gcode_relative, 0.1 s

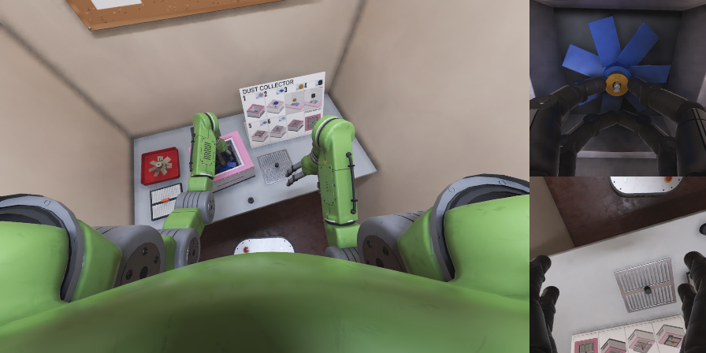R 347 -175 1032, 0 0 -100, 0 100 0, 126, tips 18 -74 147, 18 74 147, -18 74 147, -18 -74 147. L 542 191 864, 0 0 -100, -36 93 0, 19, tips 19 16 147, 18 -19 146, -18 -6 143, -18 6 143. Base. Camera 92 -3 1624, 41 -2 -91, -5 -100 0

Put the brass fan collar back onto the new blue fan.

T2 G91 G1 X0.0 Y0.0 Z0.0 A0.0 B0.0 C0.0 S20.3
